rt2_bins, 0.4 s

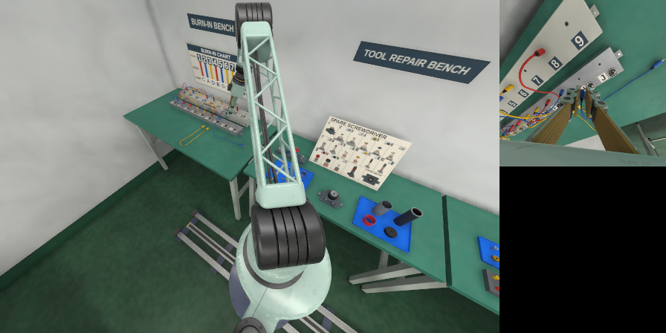R 771 -670 932, 27 24 -93, -68 73 -1, 12. Base. Camera 23 148 1648, 36 -52 -78, -82 -57 0

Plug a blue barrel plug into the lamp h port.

0 135 118 101 141 115 112 255 128 128 128
